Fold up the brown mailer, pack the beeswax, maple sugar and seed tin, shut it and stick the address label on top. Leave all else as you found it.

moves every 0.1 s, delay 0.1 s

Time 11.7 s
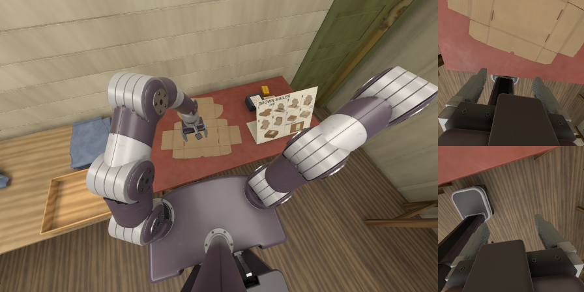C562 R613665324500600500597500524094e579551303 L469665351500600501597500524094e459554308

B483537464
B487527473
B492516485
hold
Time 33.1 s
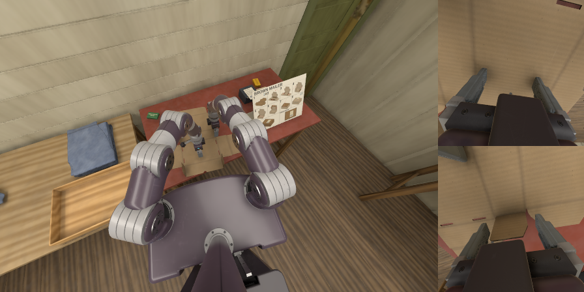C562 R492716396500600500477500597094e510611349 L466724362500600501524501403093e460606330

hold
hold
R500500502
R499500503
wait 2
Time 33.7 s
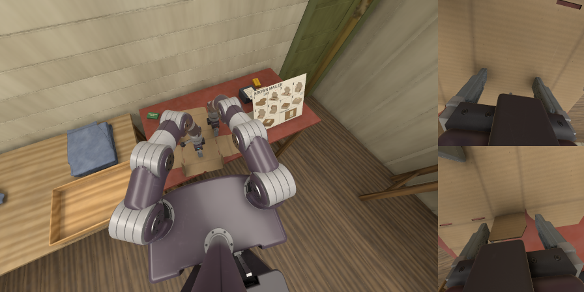C562 R492716397500600500477500597094e509611349 L466724362500600501524501403093e460606329

hold
R501501492
R503501483
R502497485500499500500
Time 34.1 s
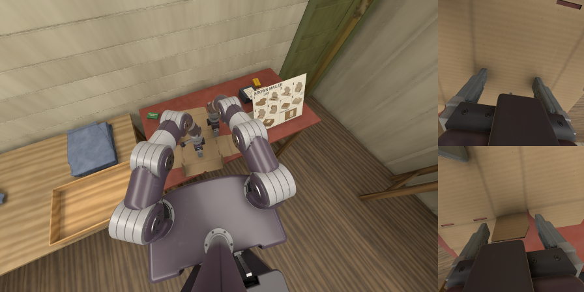C562 R493716393500600500477499597094e509608349 L466724362500600500524501403093e460606330

R501493492
R502492494
R503492492
R503491489
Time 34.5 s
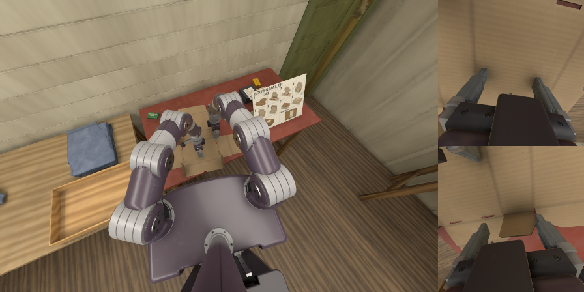C562 R493712390499600502476498597094e509602348 L466724361500600500524500403093e460606329

R504491487498500499500
R505492484
R506493480
R506494477
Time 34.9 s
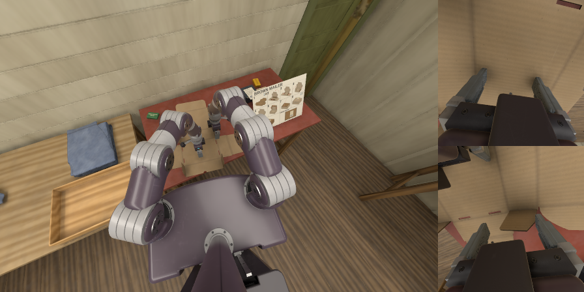C562 R494708386499600502476497597094e509596347 L466724361500600500524500403093e460606329

R507496475
R507499475
R507502475
R507505476
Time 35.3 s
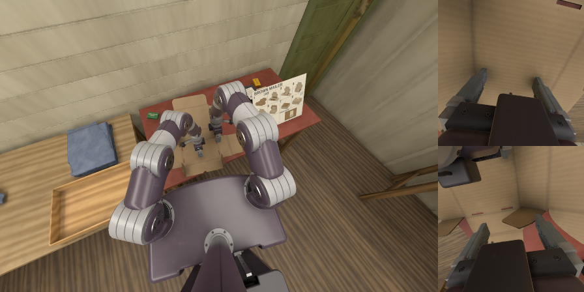C562 R496705378499600503476497597094e509589344 L466724362500600500524500403093e460606330

R507508476
R507511478
R506513480
R505514486
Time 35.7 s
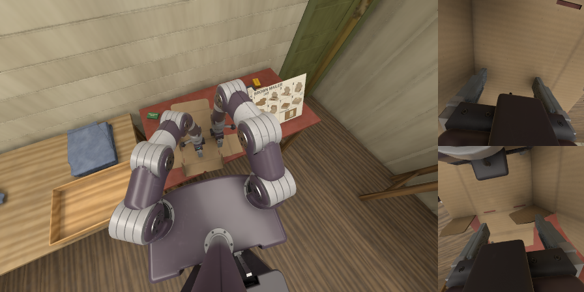C562 R498706369499600504476496597093e509585342 L466724362500600501524501403093e460606330

R504511490
R504498489
R505485483
R508483469
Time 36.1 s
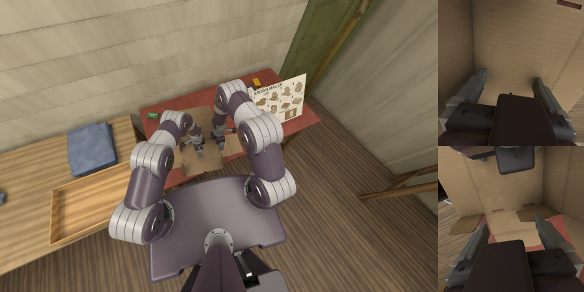C562 R500705364499600502475498597094e509584340 L466724362500600501524501403093e460606329

R512492455
R514498448
R513502452
R508514470
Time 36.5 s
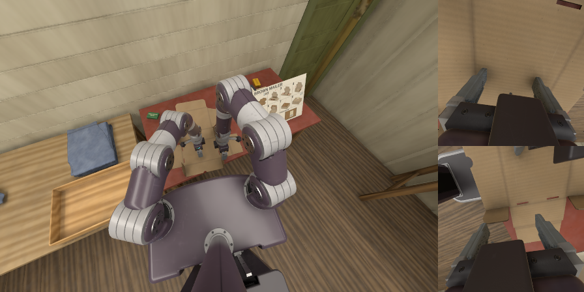C562 R505702342500600501476499597094e509576334 L466724362500600500524501403093e460606330

R503527490
R500533500
R500531502
R500519501
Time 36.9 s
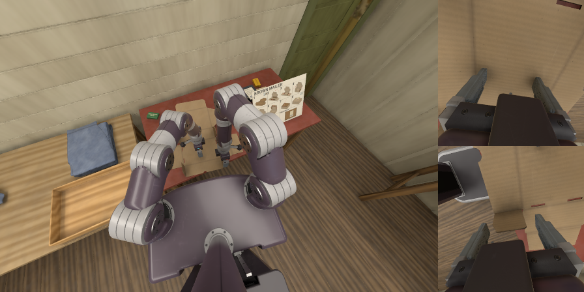C562 R506713339500600500476500597094e508584335 L466724362500600501524501403093e460606329

R500507501
hold
hold
R495499505500501500500
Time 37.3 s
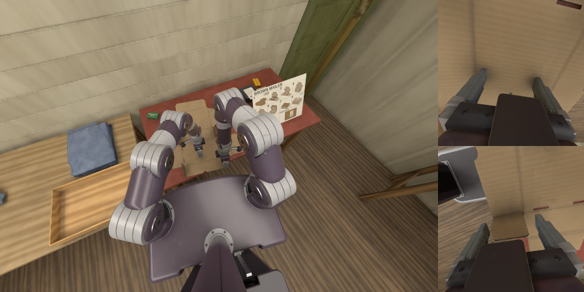C562 R506716339500600500476500597094e507589337 L466724362500600501524501403093e460606330

R492499509500502500500
R493496510
R496494508
R497492509
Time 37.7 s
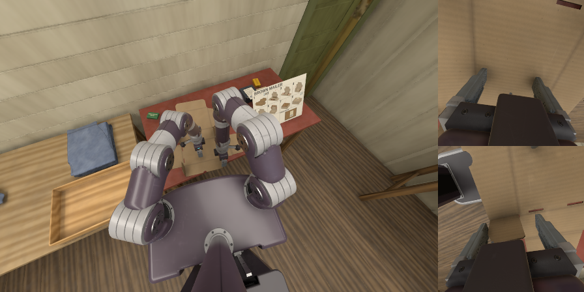C562 R504715342500600500477500597094e506589337 L466724362500600501524501403093e460606330

R497491511
R497490514
R496490516
R495490519
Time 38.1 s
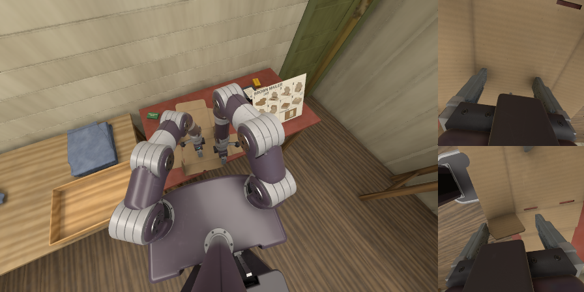C562 R503711345501600499477501597094e507585337 L466724362500600501524501403094e460606330

R494490522 L499514498
R493492525
R493494527502501501500
R495497527502505501500
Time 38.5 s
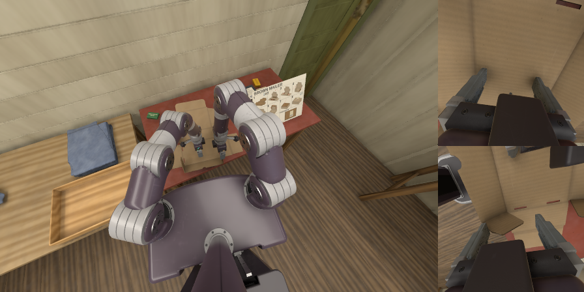C562 R501706352500600498477502597094e508582338 L466724362500600501524501403094e460606330

R498500527502510500500
R500504526502514500500
R501506526502516501500
R503509523502517501500
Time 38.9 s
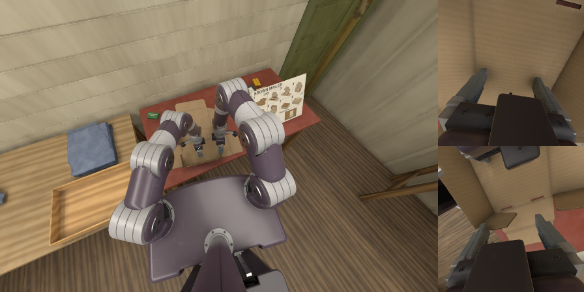C562 R501705361500600498493502600094e509582340 L466724362500600501524501403094e460606330

R504511520503517500500
R502511514502512500500
R500511509 L499513497
R500511504 L497509494
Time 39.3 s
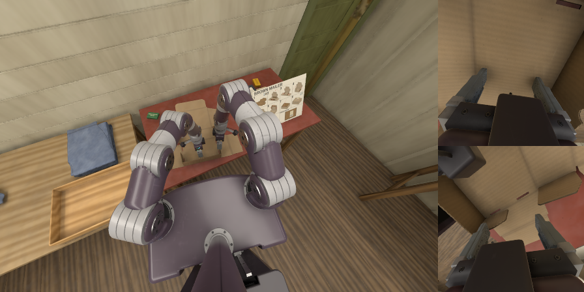C562 R502708368500600498512502599093e512587343 L466724362500600501524501403094e460606330

R500512501 L495504491
R501511498 L495499490499500500500
L494491492
R501510497504500499500 L485475502
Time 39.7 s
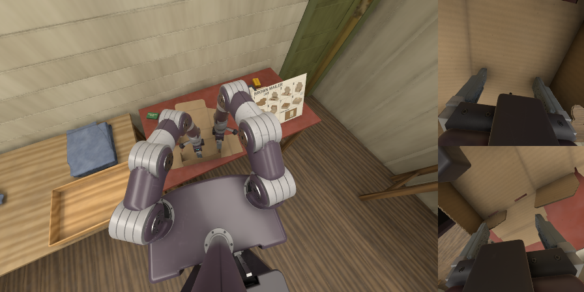C563 R502708368499600496512504599093e512587342 L465724358500600500523500403094e459604328

L474464510
L467467521
L464476531
L462483535
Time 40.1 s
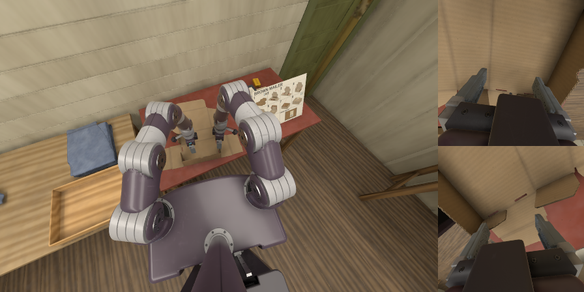C562 R502708368500600497512503599093e512587343 L454711365500600500524500403094e452595329

L459487532
L454491518
L452495503
L469498497
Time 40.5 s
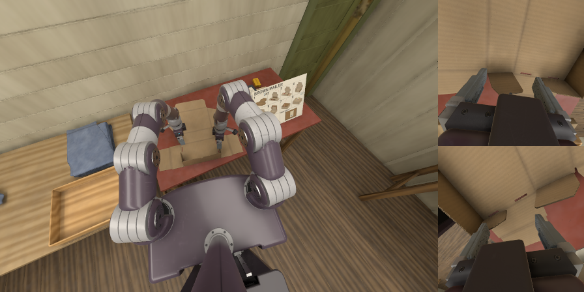C563 R502708368500600497512503599093e512587342 L436706375501600499524499403094e441597330

L489499498
R502510498 L499500499
hold
L501500500500501500500
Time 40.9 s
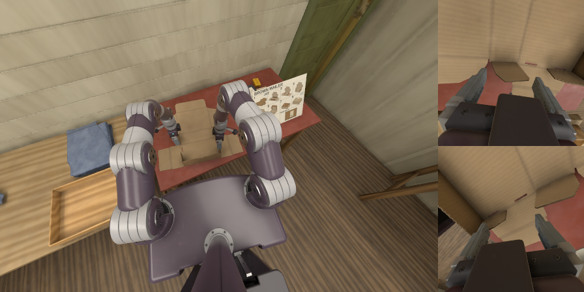C563 R502708368500600497512503599093e512587342 L430706375500600500524500403094e436596330

hold
L502503498500500500500
L505510495500499500500
L507510492
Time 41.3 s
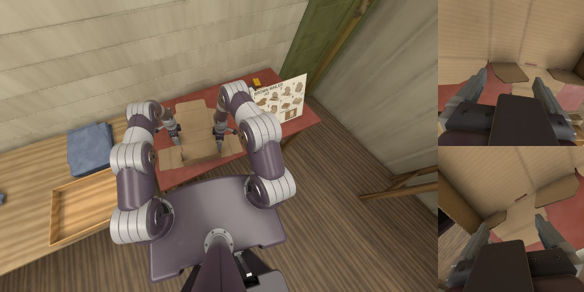C563 R502708368500600497512503599093e512587343 L431708374500600500523500403094e437597330

L505502491
L503495488
L504492485
L505492483
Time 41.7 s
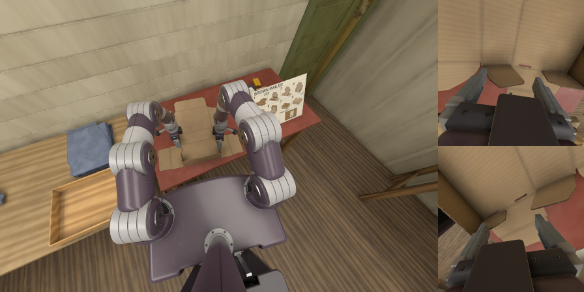C563 R502708368500600497512503599093e512588342 L433708370500600500524500403094e437595329

L505493482
L505495481
L505497480
L505500480
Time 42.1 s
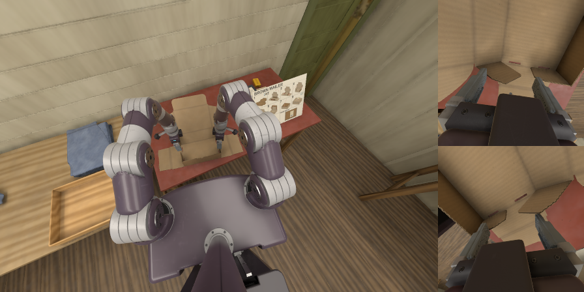C562 R502708368500600497512503599093e512588343 L435705362500600501524501403094e439587327

L505502480
L505504481499500500496
L504505484
L503506488498500500494
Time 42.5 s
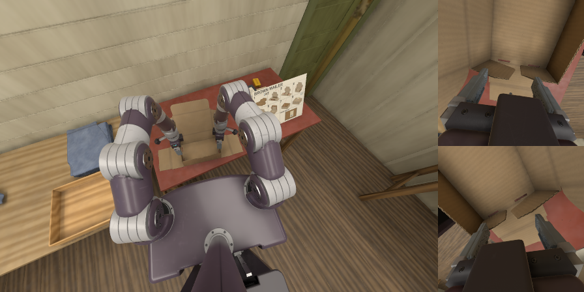C562 R502708368500600497512503599093e512588343 L437705355500600502524502403090e440585325

L502506491
L501506493498500499496
L501507495
L501508497
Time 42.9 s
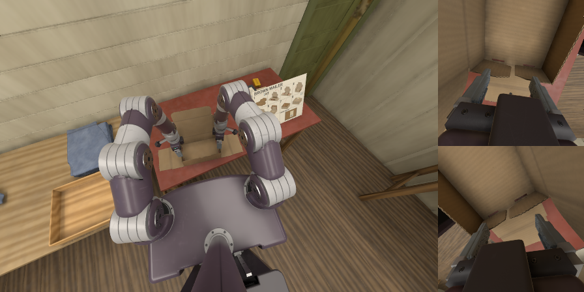C562 R502708369499600497512503599093e512588343 L437707353500600501524501403080e440585325

L500510498
L500510499
L500510500498500500500
hold
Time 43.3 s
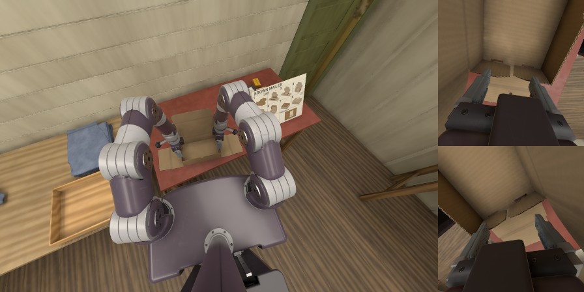C562 R502708369499600498512502599093e512588344 L437707353500600502524502403079e439586326

hold
R511497500503502499460
R521486502503506499460
R530483508503519500460
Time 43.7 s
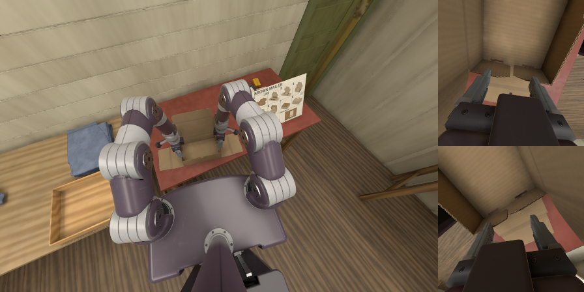C562 R505706369500600498514502599060e513587343 L437707353500600502524502403079e440586326

R537489509501534500460
R540496510500541499465
R540501510500542499500
R538509510500542499500
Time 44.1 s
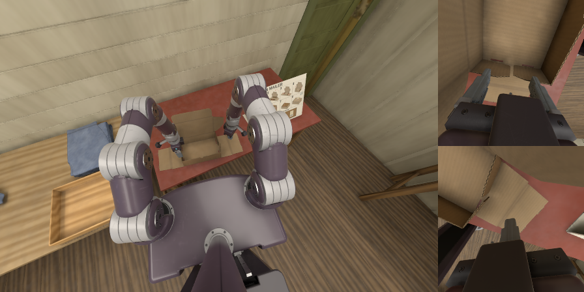C562 R522703372499600500565501576000e526582345 L437707353499600502524502403079e439586326

R536517509500542499500
R531525508500539499500
R526531507500534499500
R523535506500520499500
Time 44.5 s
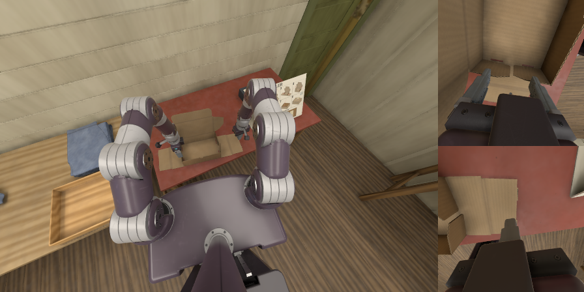C562 R534711375499600500594501535000e534588348 L437707353499600502524502403079e439586326

R520534506
R512526504501501500500
R503517502
R499512500
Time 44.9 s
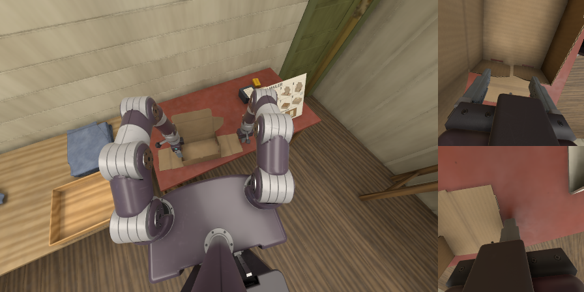C562 R541723376499600500597501523000e539601350 L437707352499600502524502403079e439586325

R499509500
R499505501500500499500
hold
hold
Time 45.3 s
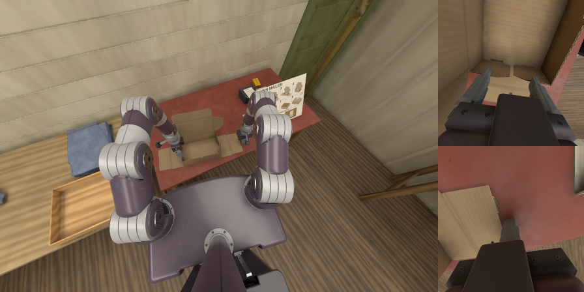C562 R541725377500600500597500523000e540604351 L437707353500600502524502403079e440586326

hold
R500501501
R499499501
R497499501
R494499501500499500500
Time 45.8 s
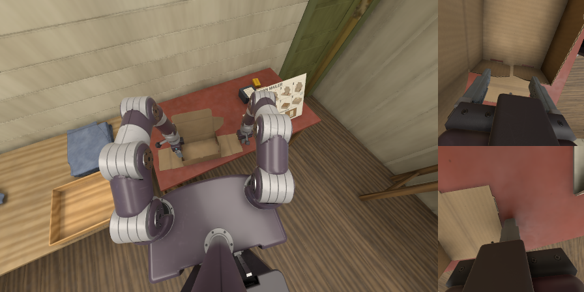C562 R541725377500600500597500523000e539603350 L437707352499600501524502403079e439586326

R492500500
R491501499
R494500499
R496499500
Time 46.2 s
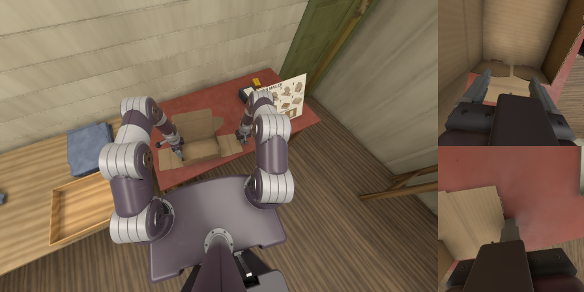C562 R538725376500600500597500524000e537603350 L437707353499600501524502403079e439586326

R496498500
R496495500
R495489499
R493483499
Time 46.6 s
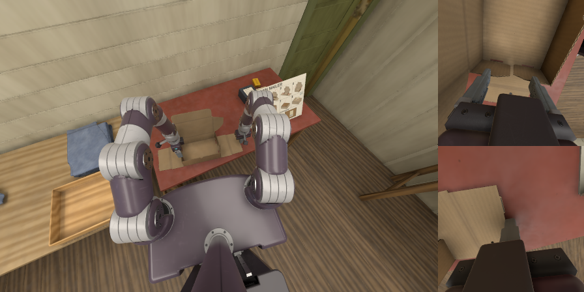C562 R538724376500600500597499524000e536602350 L437707352499600501524502403079e439586326

R490478498
R485476497
R480476495
R475478493
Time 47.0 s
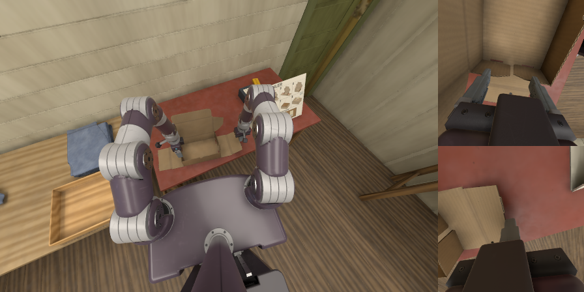C562 R535715376501600501597499524000e534594349 L437707353499600501524502403079e439586326

R469483492
R470487492
R488490497499500504500
R510492503497500508500
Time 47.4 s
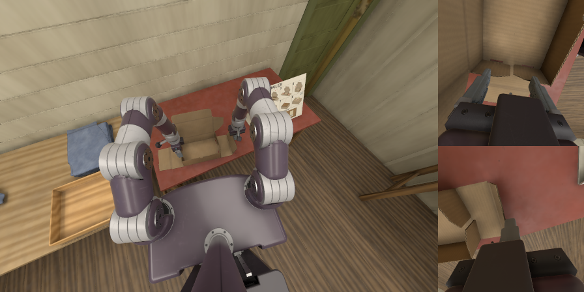C562 R524706373500600500597500524000e528585346 L437707353500600501524501403079e439586326

R528503508495500516500
R536517511493500524500
R529532510493499530500
R517540507494499531500
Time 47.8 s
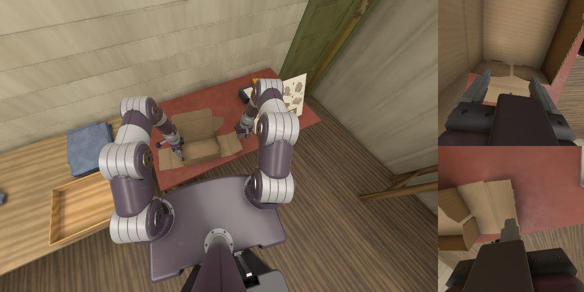C562 R535708375480598494595521523000e543590348 L437707353500600502524502403079e439586326

R506531502496500521500
R501514500
R499502500500500502500
hold
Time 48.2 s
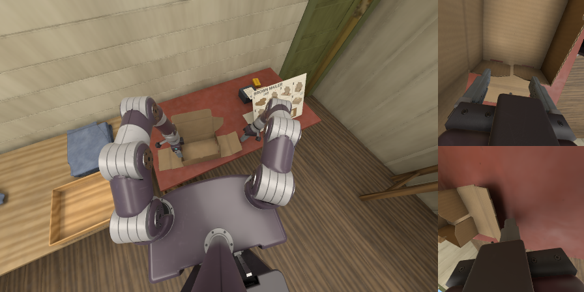C562 R539720376452587487584550521000e556612348 L437707352499600502524502403079e439586325

hold
hold
hold
R498500500
R497500499
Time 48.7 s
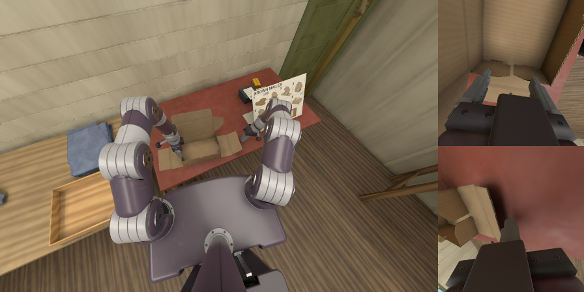C562 R539720377451586488584550521000e557612348 L437707353500600502524502403079e439586326

hold
R499500500
hold
hold
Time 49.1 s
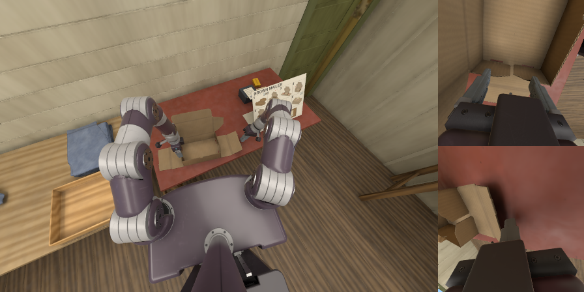C562 R539720376451586488584550521000e557612348 L437707353500600502524502403079e439586326

R489506498
R480508496
R476489495
R475466495
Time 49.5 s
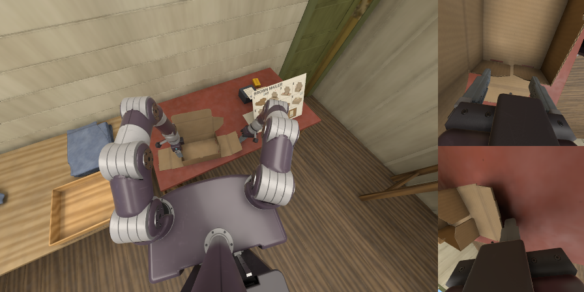C562 R534722375451586487584550521000e554613349 L437707352500600502524502403079e439586325

R470457493
R465459491500500500530
R466468491
R469479492499500500540
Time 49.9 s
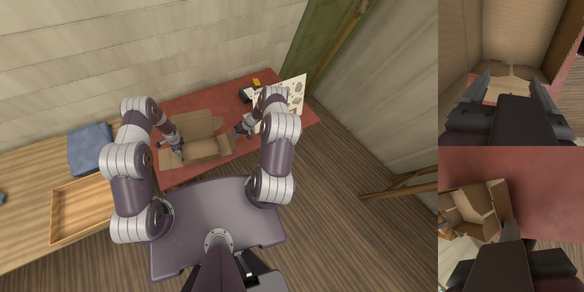C562 R522705372452587489584549521015e547596348 L437707352500600500524500403081e439586326

R470491492499499501540
R470500492499499501532
R464506491
R459509490500500500491
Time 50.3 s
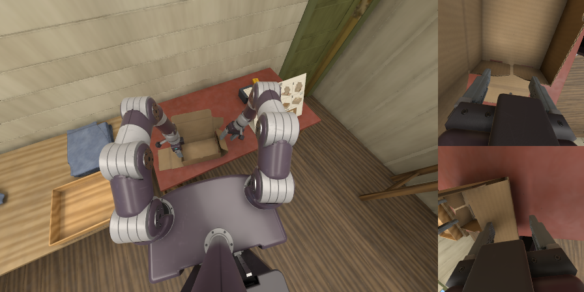C562 R507703368452587488584550521071e535590346 L437707352500600501524501403079e439586326

R464515491500500500500
R474519494500500499494
R482512496501500493500
R485502498504500486500
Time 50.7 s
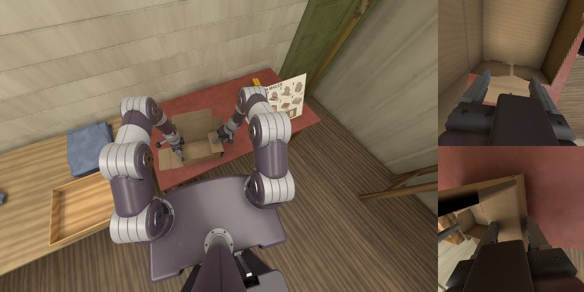C562 R496709366453588488585548521056e528594346 L437707353500600501524501403079e439586326

R490500500507500482500
R494505502509501481495
R498508504511502482500 L498507499
R499510505513502485494 L498505499
